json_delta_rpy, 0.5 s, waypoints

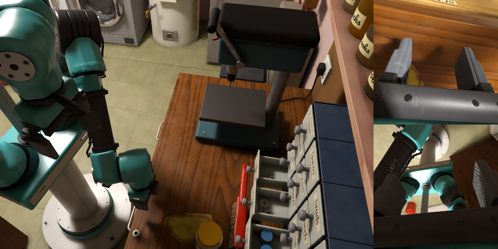R 498 -183 467, 0 0 -100, 0 -100 0, 94. L 570 -95 54, 1 0 -100, -19 98 0, 60. Camera 843 -404 907, -24 57 -78, 92 38 -1

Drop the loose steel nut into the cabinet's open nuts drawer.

{"left": {"position": {"x": 15.7, "y": -96.7, "z": 0.4}}}
